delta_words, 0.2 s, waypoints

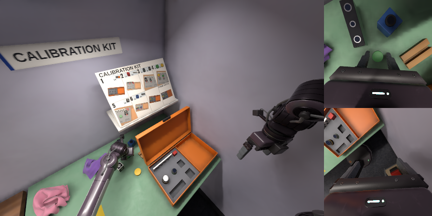R 369 417 221, 0 100 0, 99 0 15, 110. L -237 724 377, -5 94 34, 99 0 13, 49. Base. Head -9 39. Camera 740, 0 63 78, 100 0 0

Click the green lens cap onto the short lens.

R right 0 tipaway 0 L right 0 tipaway 0 close 3 B500500500
